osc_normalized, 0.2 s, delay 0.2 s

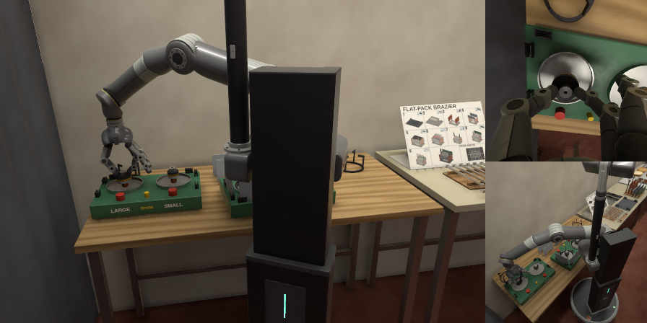R 118 724 138, 0 0 -100, 58 -81 0, 28, tips 0 -27 176, 30 98 175, 0 24 178, -30 97 175. Base. Camera -921 -193 656, 87 35 -36, 36 -93 -3

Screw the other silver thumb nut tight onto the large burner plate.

[0.002, 0.001, -0.003, -0.002, 0.011, 0.622, 0.50, 0.000, 0.012, 0.001, 0.000, 0.021, -0.019, 0.000, 0.000, 0.000, 0.000, 0.052, -0.045, 0.000, 0.000, 0.000]
